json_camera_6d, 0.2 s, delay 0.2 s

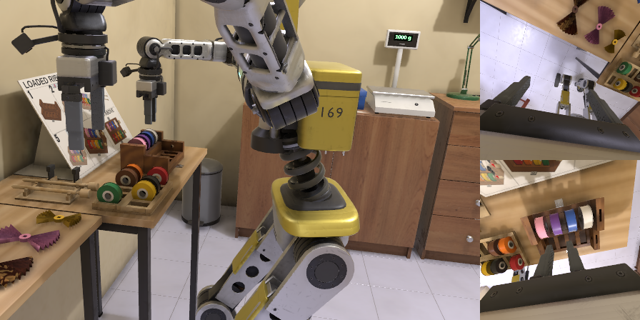R -270 -124 1304, -6 95 32, 14 -31 94, 26. L -243 -46 692, -6 95 31, -5 -32 95, 110. Base. Camera 458, 6 -95 -31
{"right": {"position": [-0.270, -0.124, 1.304], "rotation": [-0.989, -0.101, 0.109, 0.136, -0.310, 0.941], "gripper": 0.026}, "left": {"position": [-0.243, -0.046, 0.692], "rotation": [-0.997, -0.044, -0.062, -0.045, -0.317, 0.947], "gripper": 0.110}, "base": [0.000, 0.000, 0.000]}

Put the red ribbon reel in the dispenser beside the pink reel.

{"right": {"position": [-0.244, -0.085, 1.221], "rotation": [-0.989, -0.097, 0.111, 0.135, -0.307, 0.942], "gripper": 0.026}, "left": {"position": [-0.243, -0.045, 0.692], "rotation": [-0.997, -0.044, -0.062, -0.044, -0.317, 0.947], "gripper": 0.110}, "base": [0.000, 0.000, 0.000]}
